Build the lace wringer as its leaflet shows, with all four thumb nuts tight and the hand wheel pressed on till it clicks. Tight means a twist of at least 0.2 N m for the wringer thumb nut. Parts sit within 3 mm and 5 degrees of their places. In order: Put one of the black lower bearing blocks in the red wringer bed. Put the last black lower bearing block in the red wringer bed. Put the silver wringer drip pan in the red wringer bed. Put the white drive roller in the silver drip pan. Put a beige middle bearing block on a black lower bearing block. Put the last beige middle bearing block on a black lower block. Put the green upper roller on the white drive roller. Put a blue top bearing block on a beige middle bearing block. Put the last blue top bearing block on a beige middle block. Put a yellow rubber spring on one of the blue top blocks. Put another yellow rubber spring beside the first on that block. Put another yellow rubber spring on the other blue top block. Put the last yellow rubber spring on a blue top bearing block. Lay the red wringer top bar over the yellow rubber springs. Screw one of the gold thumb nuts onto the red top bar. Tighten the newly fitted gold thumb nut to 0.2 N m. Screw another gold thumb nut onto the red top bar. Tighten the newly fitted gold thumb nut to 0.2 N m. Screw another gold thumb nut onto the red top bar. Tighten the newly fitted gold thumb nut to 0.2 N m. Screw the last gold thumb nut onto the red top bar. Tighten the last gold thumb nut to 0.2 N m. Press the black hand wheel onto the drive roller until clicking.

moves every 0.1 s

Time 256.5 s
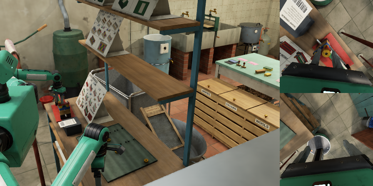C526 R460696454500600500506500400110e416680381 L349735691500600500405500532035e270661646

L499499499500446500500e500504500
L499499499500446500500
L499499499500446500500e499506500
L499499499500446500500
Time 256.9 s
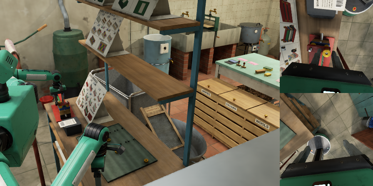C526 R460695454500600500506500400110e416679381 L349735691500600500413501452035e269662646

L499500499500447500500e501504500
L499499499500447501500e501505501
L499499500500446500500
L499499500500446500500e500504500
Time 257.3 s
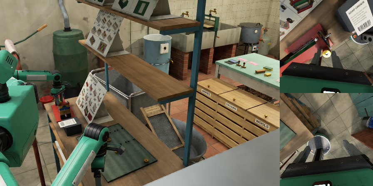C526 R460696454500600500506500400110e416679381 L349735691500600500476500403035e269664646

L498499499500446500500e501506500
L499499499500446500500e501508500
L499499499500446500500
L499500499500446500500e499506499
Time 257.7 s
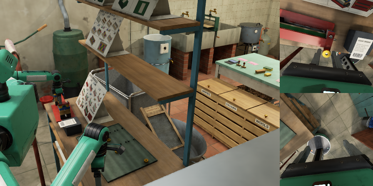C526 R460696454500600500506500400110e416679381 L349735691500600500556500417035e269666646

L499499499500447500500
L500499500500447500500e500506500
L500499500500446500500e501510500
L499499499500446500500
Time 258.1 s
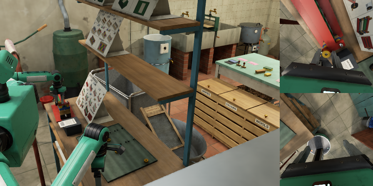C526 R460696454500600500506500400110e416679381 L349735691500600500599500485035e269670645

L498499499500446500500e500506499
L499499499500446500500e500509499
L500499500500447500500
L499499500500446500500e500508499
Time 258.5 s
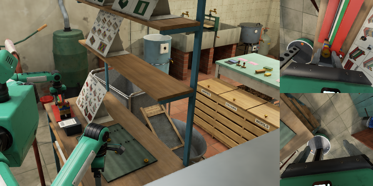C526 R460696454500600500506500400110e416679381 L349735691500600500578500563035e269672645

L499499499500446500500
L499499499501447500500e501509499
L499499499501449501500
L499499499500462500500e502508500
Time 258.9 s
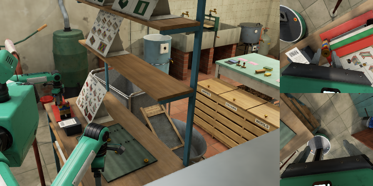C526 R460695454500600500506500400110e416679381 L349735691500600500508500600035e269676644

L499499500500477500465
L499499500500494500500
L499499499500511500500
L499499501500530500500e500497501
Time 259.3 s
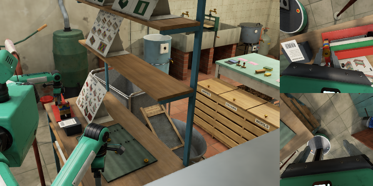C526 R460696454500600500506500400110e416679381 L349735691500600500495500600026e269677644

L499500501500545499500
L499500501500551499500e499491501
L499500501500552500500
L499500501500552500500e499492501
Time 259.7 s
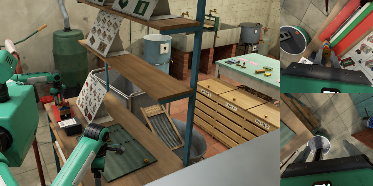C526 R460696454500600500506500400110e416679381 L349735691500600500563500578026e269673645

L499500501500552500500
L499500501500552500500e501494502
L499500501500552500500
L499500501500553499500e502494502
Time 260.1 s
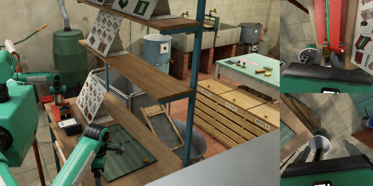C526 R460696454500600500506500400110e416679381 L349735690500600500598500520026e269670645

L499500501500553499500
L499500501500552499500e502494502
L499500501500552500500e500495501
L500500501500552499500
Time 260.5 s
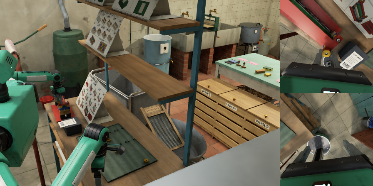C526 R460696454500600500506500400110e416679381 L349735691500600500577500437025e269667646

L500500501500552499500e502495502
L500500501500553500500
L500500501500552500500e502496502
L500500501500552499500
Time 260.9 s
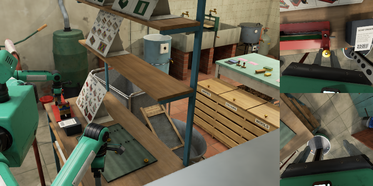C526 R460695454500600500506500400110e416679381 L349735691500600500510500401025e269665646

L500500501499553499500e502497502
L500500500500553500500
L500500500500552500500e500496501
L500500500500552500500
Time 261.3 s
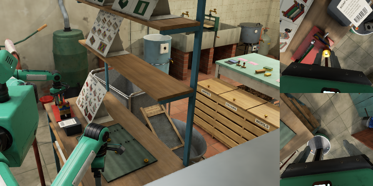C526 R460696454500600500506500400110e416679381 L349735691500600500444500417025e269663646

L499500500500552499500e500497500
L499500500500552499500e500500500
L499500500500552500500
L499500500500551500500e501496501
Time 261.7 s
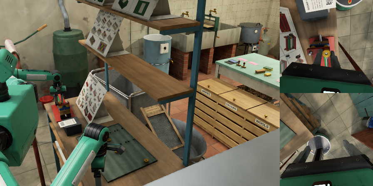C526 R460696454500600500506500400110e416679381 L349735691500600500400500493025e270661647

L499500500500551500500
L499500500499551500500e502498502
L499500500499548500500
L499500500500529499500
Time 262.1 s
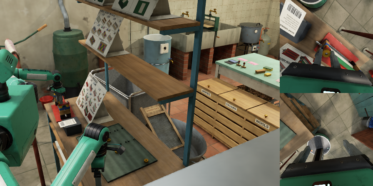C526 R460695454500600500506500400110e416679381 L349735691499600500423499564025e270659647

L499500500500510499500
hold
hold
L499500500500494500514e500504500
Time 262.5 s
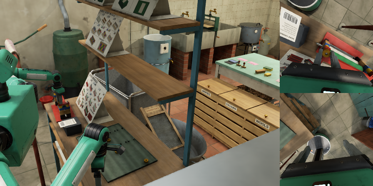C526 R460696454500600500506500400110e416679381 L349735691500600500429500570025e270659647

L499500500500485500509
L499500500500469500500
L499499499500454500500e500505500
L499499499500448500500
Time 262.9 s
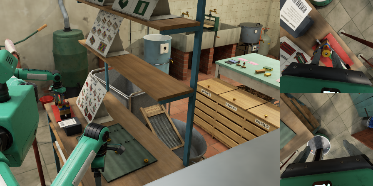C526 R460696454500600500506500400110e416679381 L349736691500600500405500532034e270660647

L499499499500447500500e500505500
L499499499501447500500
L499499499501447500500e500505500
L499499499500448500500
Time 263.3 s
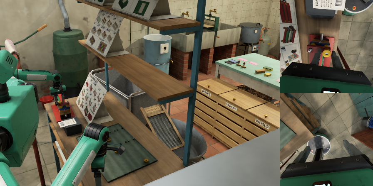C526 R460695454500600500506500400110e416679381 L349735691500600500412500453034e269662646

L499499500500447500500e500504500
L499499500500447500500
L499499500500448500500e499506499
L499499499500447500500
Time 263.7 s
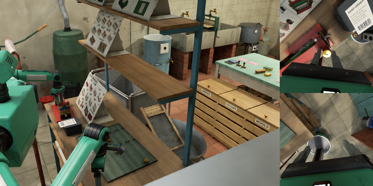C526 R460696454500600500506500400110e416679381 L349735691500600500473500404034e269664646

L499499499500447500500e499506499
L499499499500447501500
L499500499500447500500e502506501
L500499500500447500500e499509499
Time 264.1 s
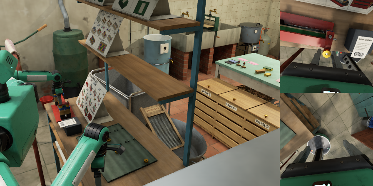C526 R460695454500600500506500400110e416679381 L349736691500600500552500415034e269666646

L499499499500447500500
L499499499500448500500e499505499
L499499499500448500500e500509499
L499499500500447500500
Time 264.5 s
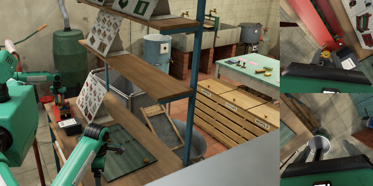C526 R460696454500600500506500400110e416679381 L349736691500600500598500479034e269669645

L499499500500447500500e501507500
L499499499501447500500
L500499499501447500500e500508499
L499499499500447500500
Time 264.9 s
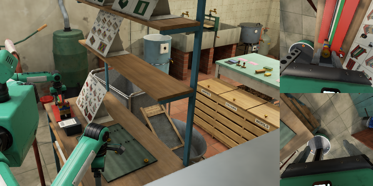C526 R460696454500600500506500400110e416679381 L349736691500600500582500557034e269672645

L499499500500450500500e501507500
L499499500500462500500
L499499499500478500466
L499499499500495500500e499503499
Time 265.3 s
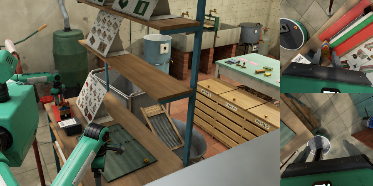C526 R460696454500600500506500400110e416679381 L349736691500600500538500593029e269674645

L499499500501510500500e499502499
L499499501501528500500
L499499501500543499500e500493501
L500499501500548499500
